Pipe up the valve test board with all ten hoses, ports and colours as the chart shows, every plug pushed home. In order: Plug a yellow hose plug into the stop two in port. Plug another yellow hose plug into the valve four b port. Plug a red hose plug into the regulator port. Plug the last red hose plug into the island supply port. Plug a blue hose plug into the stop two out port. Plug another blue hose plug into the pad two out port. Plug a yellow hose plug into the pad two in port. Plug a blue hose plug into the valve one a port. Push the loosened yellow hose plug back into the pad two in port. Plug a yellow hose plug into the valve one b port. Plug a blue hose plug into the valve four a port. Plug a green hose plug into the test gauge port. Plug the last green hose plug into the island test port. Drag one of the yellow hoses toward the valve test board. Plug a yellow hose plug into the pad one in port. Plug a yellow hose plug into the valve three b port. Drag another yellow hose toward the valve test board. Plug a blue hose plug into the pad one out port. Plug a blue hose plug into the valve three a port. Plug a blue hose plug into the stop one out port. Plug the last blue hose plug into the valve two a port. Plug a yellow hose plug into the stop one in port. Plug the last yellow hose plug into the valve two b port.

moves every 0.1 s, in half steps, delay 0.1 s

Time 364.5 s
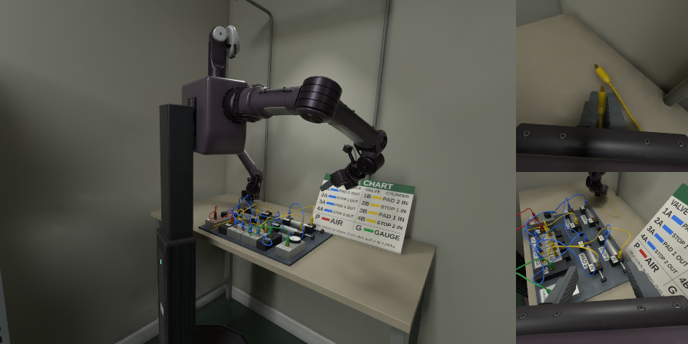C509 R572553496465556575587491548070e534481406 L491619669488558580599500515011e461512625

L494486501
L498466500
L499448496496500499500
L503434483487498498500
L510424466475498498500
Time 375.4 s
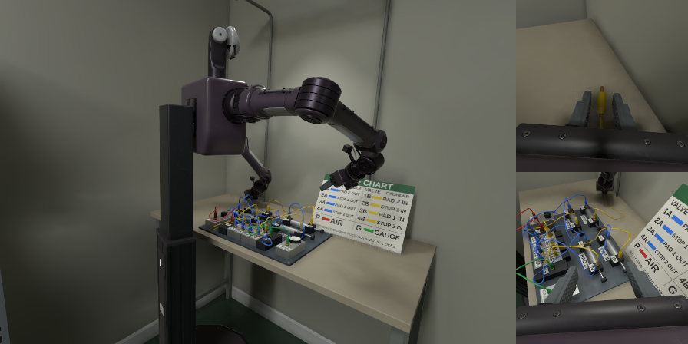C509 R572553496465556575587490548070e533482406 L490619679466558574591500542029e471517616

hold
hold
hold
hold
hold
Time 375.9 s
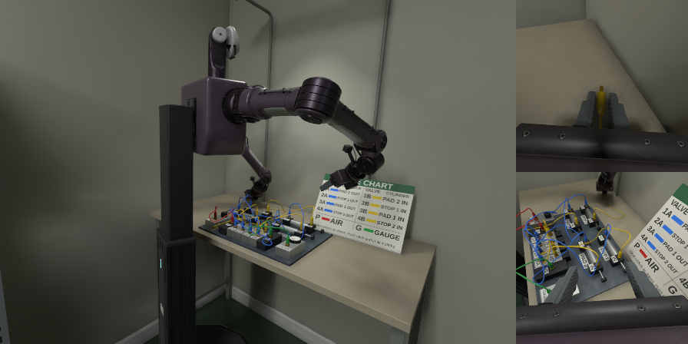C509 R572553495465556575587491548070e533482406 L490619679466558574591500542018e471518616

hold
hold
L496496501
L496486501
L496466499498498500500
L497446494
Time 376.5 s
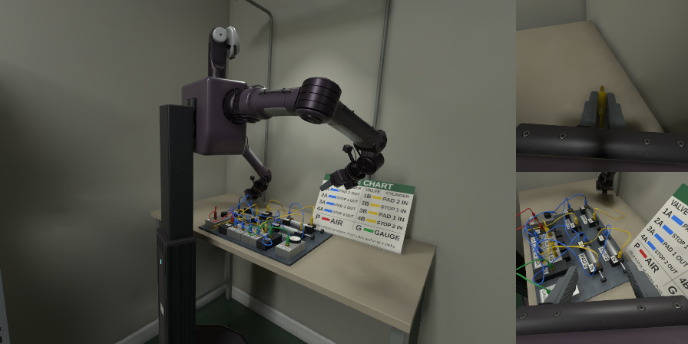C509 R572553496465556575587491548070e533482406 L490618679466558574591500542011e471516617

L503430483492502503500
L512422463483504509500
L521418445476504513500
L526414430470506516500e511436514
L529412424466506516500e536408499
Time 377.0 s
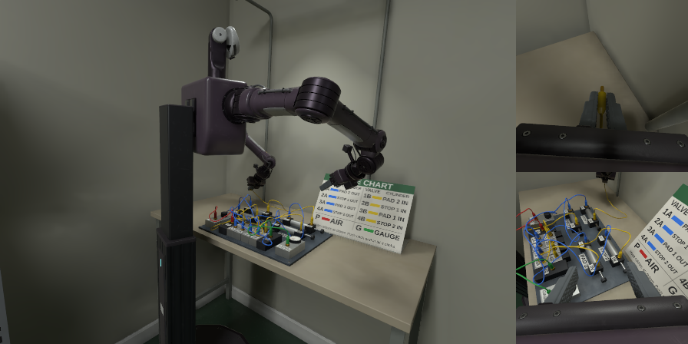C509 R572553496465556575587490548070e533482406 L494597670464566566592512538011e467501627

L528410422466508516500e552390484
Re507500505 L526408422466508516500e546392475
L526410420464508517500e535402471
L525416416464510515500e529416468
L524426408463510511500e526426465
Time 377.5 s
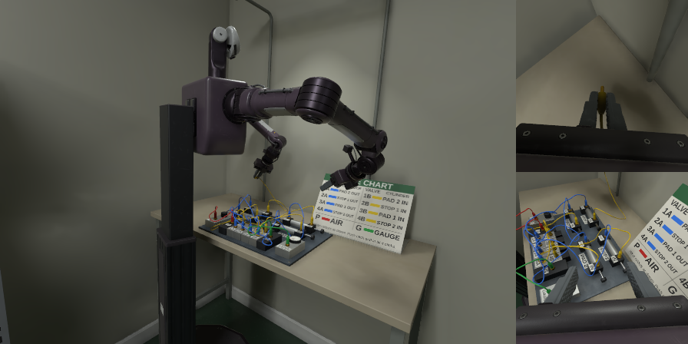C509 R572553495465556575587491548070e533481406 L501576650459578548591533524011e476473624

L524440398463512509500e525432459
L524450388463512509500e529436450
L522454384465512508500e529440446
L523456382465512506500e520452454
L521458382462514505500e511474472
